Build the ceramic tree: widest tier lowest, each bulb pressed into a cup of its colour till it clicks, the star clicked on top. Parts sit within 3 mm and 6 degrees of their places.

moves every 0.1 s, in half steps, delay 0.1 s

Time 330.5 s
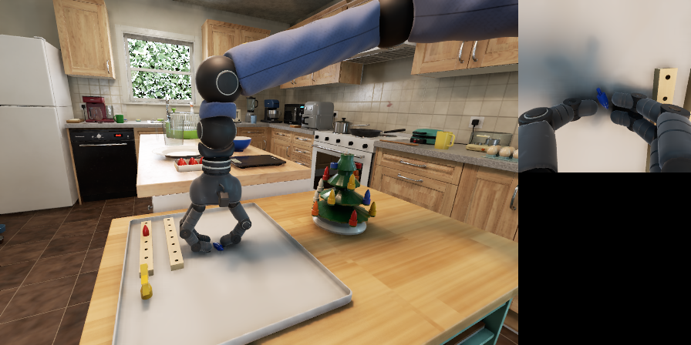C515 R477580377497600499405497470019t500478658i515520660m485520660e575450406

Rt500506501i500495500m500495500
R501498498
Ri500495500m500495500
Rt500503500i500495500m500495500
R500498496t500502500i500495500m500495500
Rt500503500i500495500m500495500
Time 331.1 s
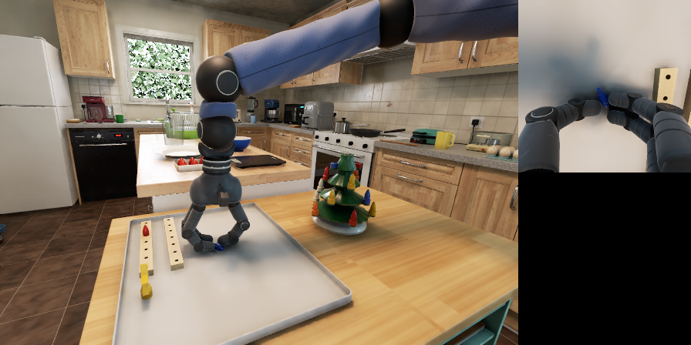C515 R477580377497600499405497470006t500485658i515514660m485513660e575450407

Rt500498500i500501500m500495500
Rt500499500i500499500m500498500
Rt500501499i500498499m500500499
Rt500503499i500496499m500500499
hold
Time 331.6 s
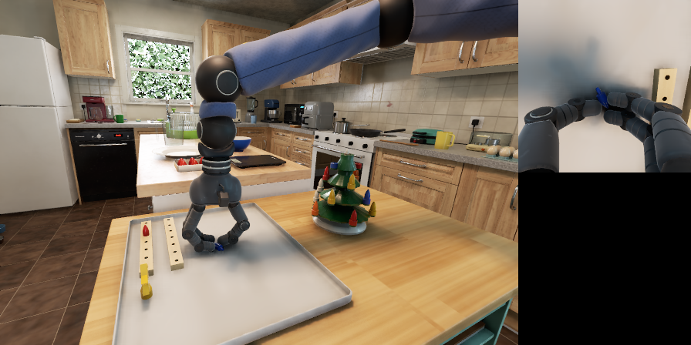C515 R477580377497600499405497470003t500485658i515513660m485510660e575450407

Rt500503499m500499499
Ri500496498
hold
Rm500499500
hold
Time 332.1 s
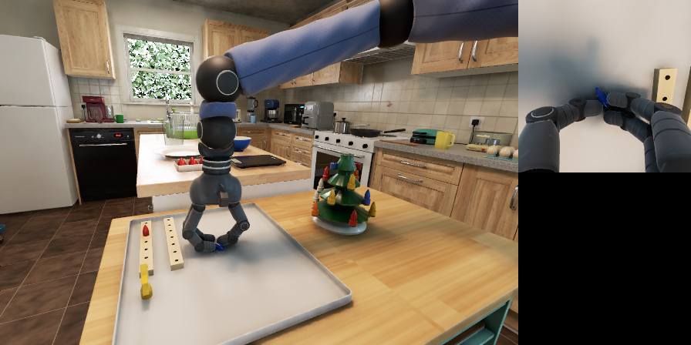C515 R477580377497600499405497470002t500486658i515512660m485509659e575450407

hold
R501492498
R501486498
R499476497
R499470497
R499456497
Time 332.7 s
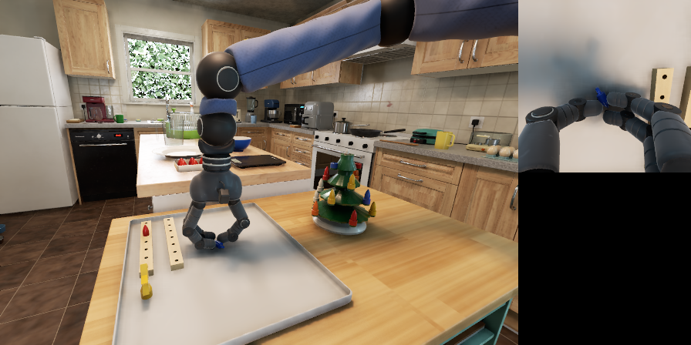C515 R477577377497600499405497470002t500486658i515512660m485508659e576448407

R498446495501500503500e509472499
R489452489509498510500e513470501
R481468482516494519500e509478499
R475482475520490525500
R473488475521488528500
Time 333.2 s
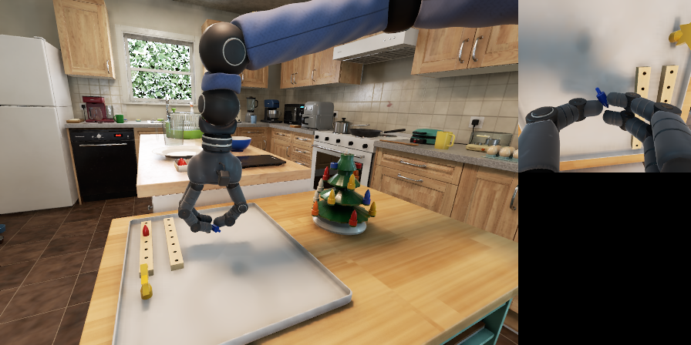C515 R474566374487599507406490467002t500486658i515512660m485508659e578441407

R471490474521486528500
R473490475521486528500
R473492475520486527500e505504504
R473492475519484529500e505506504
R473492475519482529500e510514508
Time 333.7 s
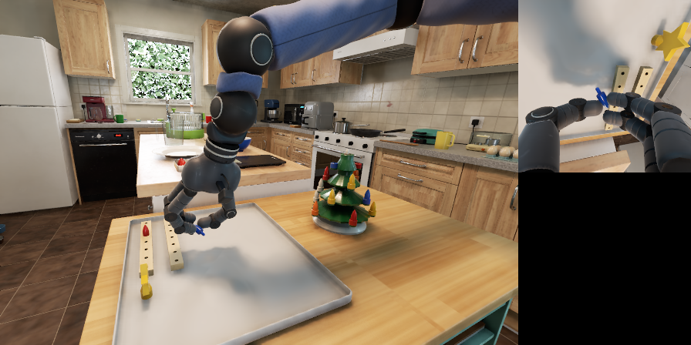C515 R466564369461590521416475452002t500486658i515512660m485508659e579440407

R475494475520482527500
R475496477520482527500
R475496477517482528500
R476498480516482525500
R479502481517482524500e523538518
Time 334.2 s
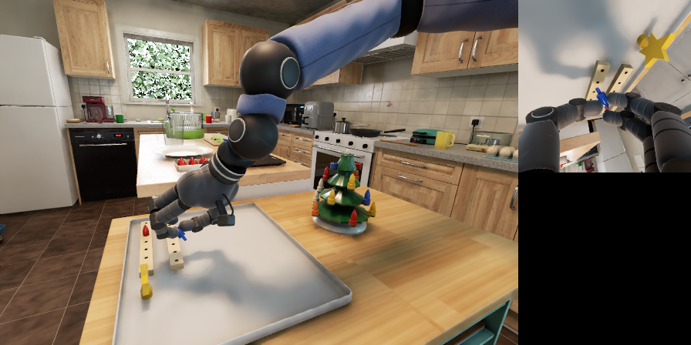C515 R458563363437573527433466435002t500486658i515512660m485508659e581447409

R482508485514484520500e518538515
R488514487508488514500e518534514
R495520492503494508500e513530510
R499522497
R501520498
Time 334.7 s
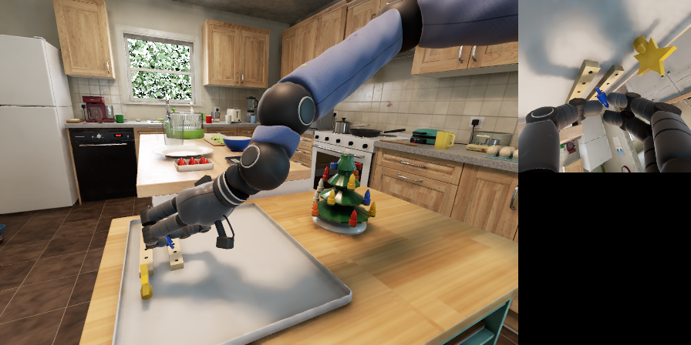C515 R454566361426562526444464425002t500486658i515512660m485508659e583454411

R501512498
R499504497
hold
hold
hold
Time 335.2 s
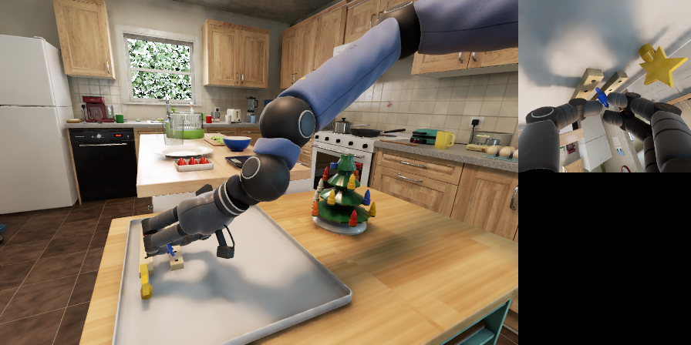C515 R454569361426562526444464425002t500486658i515512660m485508659e583456412

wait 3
R503500497
R504504495
R506508496
R504508495t500501500
R504506495
R504504495
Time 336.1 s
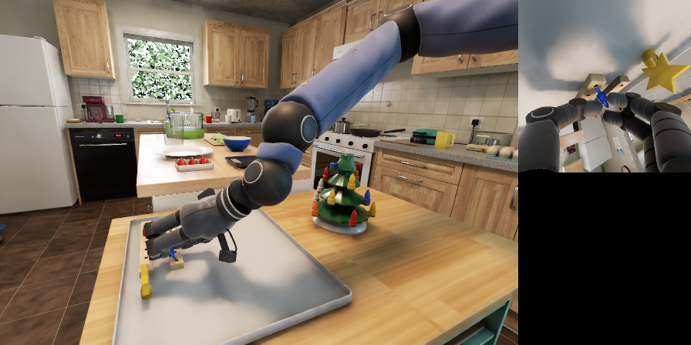C515 R456571360426562526444464426002t500486659i515512660m485508659e584457412

R503502497
R503502497t500502499i500497499
R504500495
R504498495
R506496496e502496501
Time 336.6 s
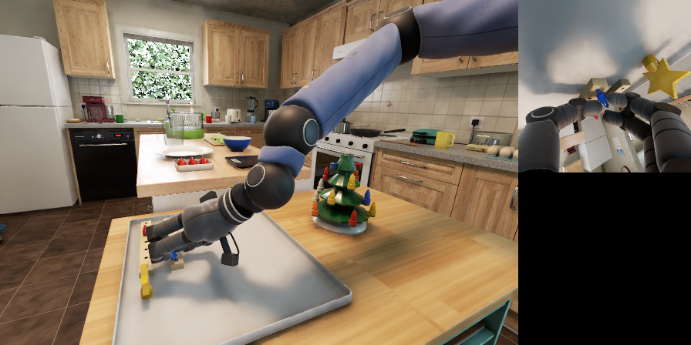C515 R457572360426562526444464425002t500486659i515512661m485508659e584458412

R506496496
R506496496
R506498496
hold
hold
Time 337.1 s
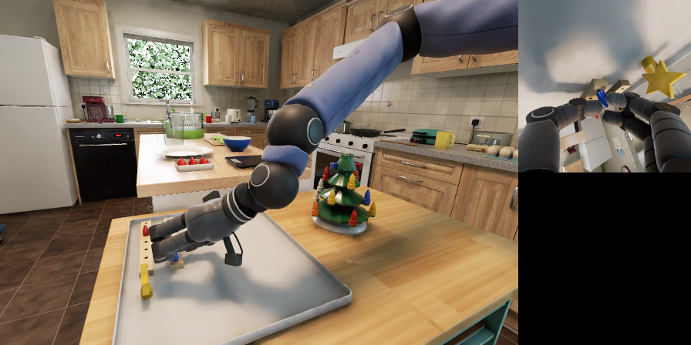C515 R458571360426562526444464425001t500486659i515511660m485508659e585457412

R501498498
hold
hold
hold
R501496496
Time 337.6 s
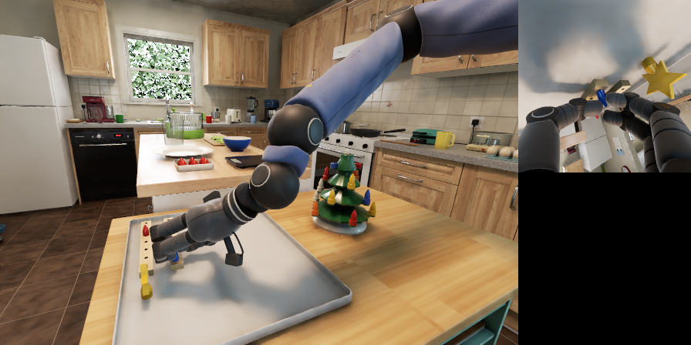C515 R458571360426562526444464425001t500486659i515511660m485508659e585457412

R506494496
R508496497
R508498495
Rt500501500i500500501
R501496496t500499500i500501500m500501500
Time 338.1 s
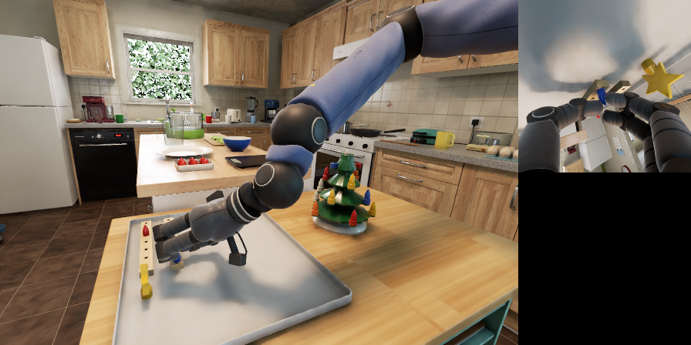C515 R460571359426562526444464426000t500487658i515510660m485508659e586457413

R500494496t500497500i500503500m500503500
R500492496t500495500i500504500m500504500
Rt500493500i500508500m500509500
Rt500494500i500508500m500509501
Rm500508501
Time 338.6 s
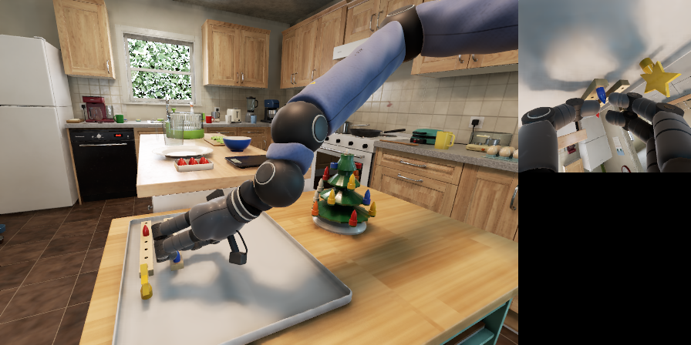C515 R460570359426562526444464425014t500480659i515517660m485516659e586457413

hold
hold
hold
hold
R501486498
R501472498e506480500
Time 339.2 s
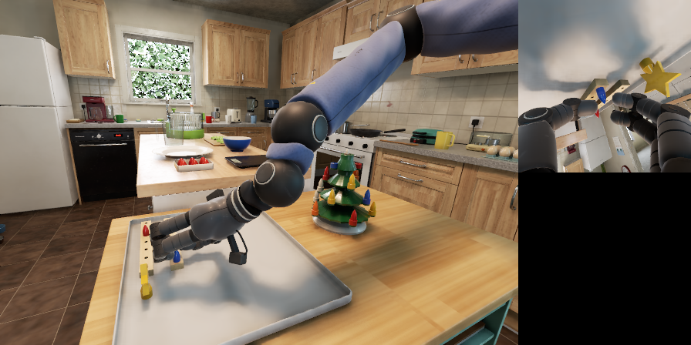C515 R460570359426562526444464425020t500478658i515520660m485520660e586456413

R499456497498502495500e498464495
R497448497492506486500e485454488
R495460496487510478500e474446479
R496476500483514472500
R496486500483514467500
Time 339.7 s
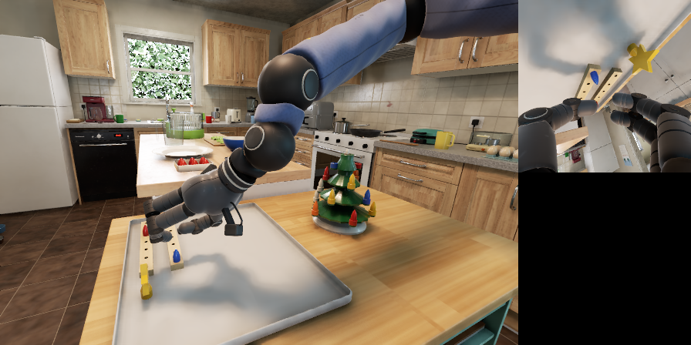C515 R460561359436573524435466432020t500478658i515520660m485520660e582444409

R496486500483512466500
R498488499484512464500
R498490499482510463500e460474471
R494490498482510463500
R496490500484508464500
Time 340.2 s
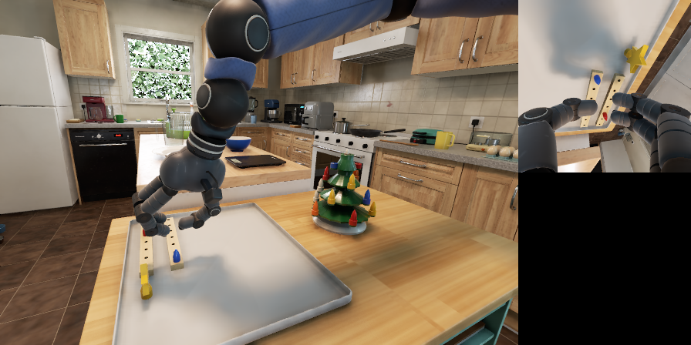C515 R459559359465592515420479444020t500478658i515520660m485520660e572436402

R496490500484506464500
R496490500483504466500
R494492498484504468500
R496492499489502472500e451502466
R497494497493500480500e463500473
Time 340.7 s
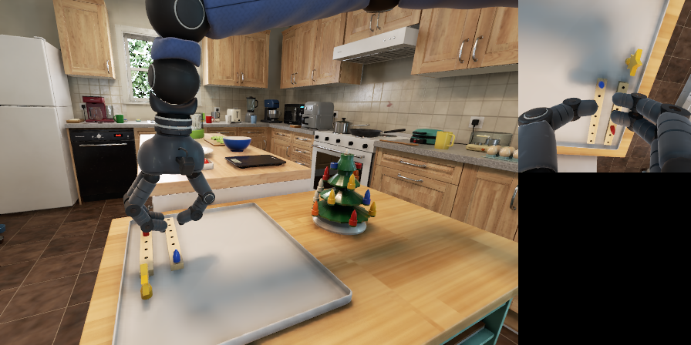C515 R459557359494600502414496449020t500478658i515520660m485520660e560436394

R499494497496500488500
R501496498498502495500
hold
R499498497500500500500
R499498497
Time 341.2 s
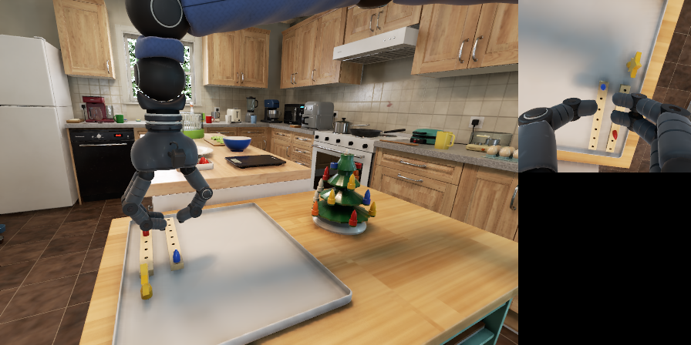C515 R459557359500600500414500449020t500478658i515520660m485520660e557435391

Rt500500501m500500501
Rt500492508i500508508m500508508
Rt500472518i500530518m500530518
Rt500452520i500548519m500547519
Rt500443510i500554510m500554510
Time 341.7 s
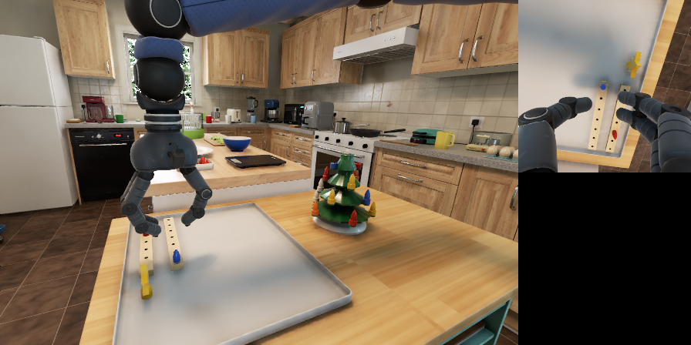C515 R459557359500600500414500449073t500452677i515548678m485548678e557435391

Rt500458501i500537502m500537502
Rt500476496i500524497m500524497
hold
Rm500506498
Rt500503499i500497499m500497499
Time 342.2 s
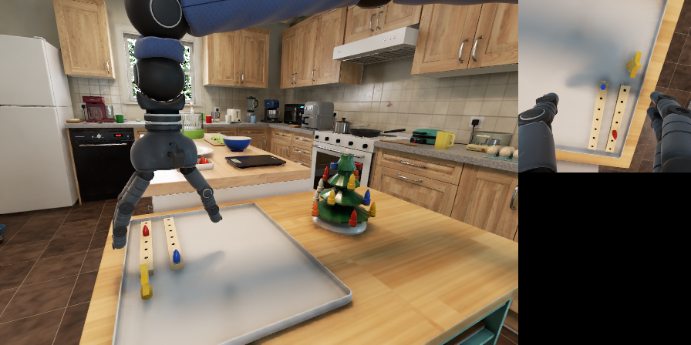C515 R459557359500600500414500449152t500408677i515589678m485589678e557435391

Rt500512500i500489500m500489500
Ri500488500m500488500
Rt500511500i500489500m500489500
Rt500508499i500489499m500489499
Rt500506500i500489500m500489500
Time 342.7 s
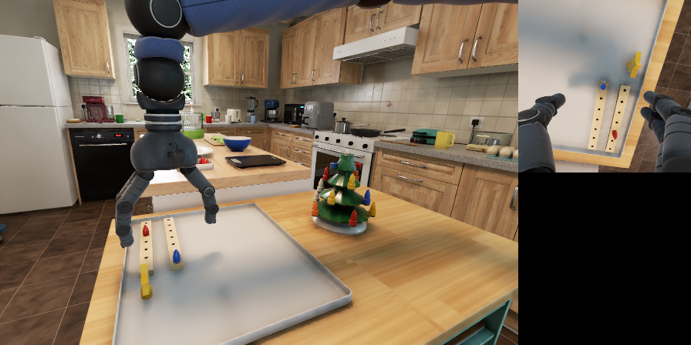C515 R459557359500600500414500449126t500424677i515573678m485573678e557435391

Rt500505500i500489500m500489500
Rt500506500i500488500m500488500
Rt500508500i500488500m500488500
Rt500509500i500488500m500488500
Rt500509500i500488500m500488500
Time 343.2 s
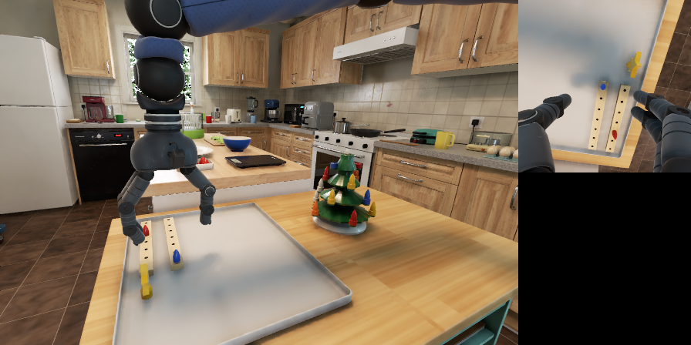C515 R459557359500600500414500449098t500434677i515555678m485555678e557435391

Rt500509500i500488500m500488500
Rt500509500i500488500m500488500
Rt500509500i500488500m500488500
Rt500509500i500488500m500488500
Rt500511500i500488500m500488500
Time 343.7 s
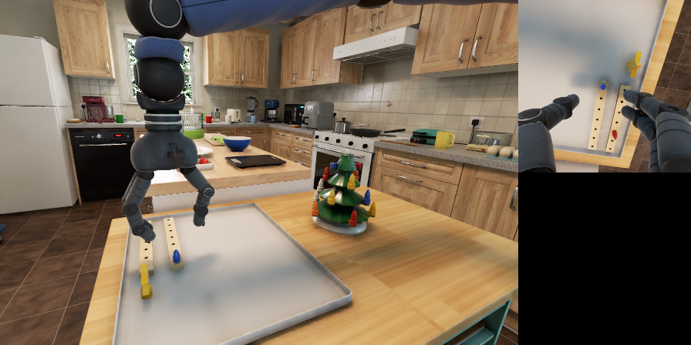C515 R459557359500600500414500449067t500448677i515537678m485537678e557435391

Rt500511500i500488500m500488500
Rt500512500i500488500m500488500
Rt500512500i500489500m500489500
Rt500513500i500494500m500494500
Rt500513500i500496500m500496500
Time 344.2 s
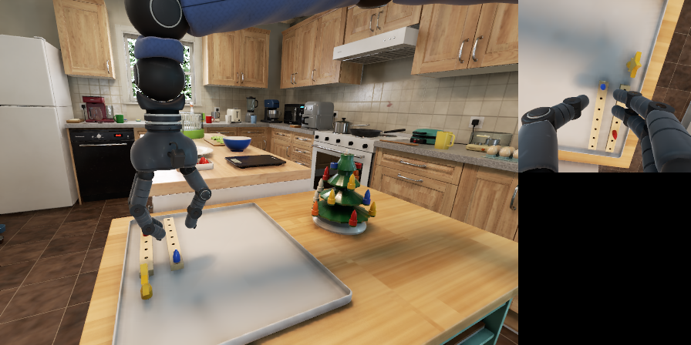C515 R459557359500600500414500449033t500466677i515521678m485521678e557435391

Rt500513500
Rt500510496i500492497m500492497
Rt500504500i500499500m500500499
Rt500502500i500501500m500501500
R501496498
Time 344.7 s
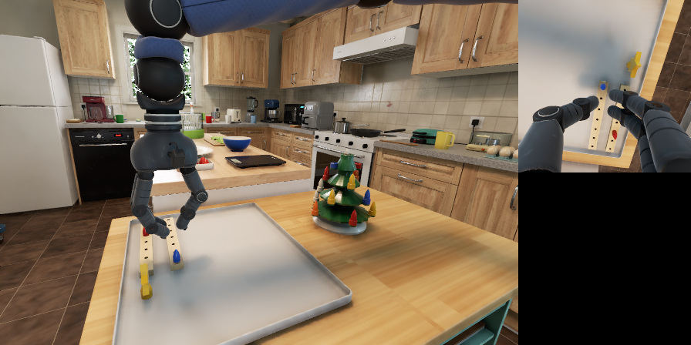C515 R459557359500600500414500449017t500478676i515518678m485518677e557435391

hold
R499494497
hold
hold
R501496496
hold
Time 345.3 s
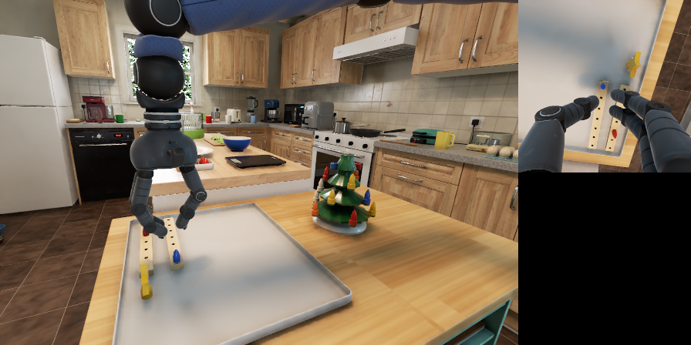C515 R459556359500600500414500449017t500479676i515519678m485519678e557435391

hold
R499496497
hold
R501496496
hold
hold
